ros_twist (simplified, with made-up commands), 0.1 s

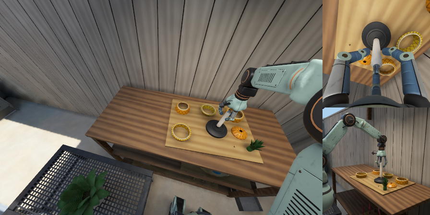R 527 23 170, 0 0 -100, 99 13 0, 33, tips 0 -25 146, 22 12 146, -21 12 147. Base. Camera 44 239 672, 61 24 -76, 37 -93 0

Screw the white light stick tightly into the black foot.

twist: {linear: {x: 0.000, y: 0.000, z: 0.000}, angular: {x: 0.00, y: 0.00, z: 0.00}}
gripper: {position: 0.030}
thumb: {thumb_x: 0.000, thumb_y: 0.051, thumb_z: 0.005}
index: {index_x: -0.042, index_y: -0.026, index_z: 0.003}
middle: {middle_x: 0.043, middle_y: -0.026, middle_z: -0.002}
cmd_vel: {linear: {x: 0.000, y: 0.000}, angular: {z: 0.00}}
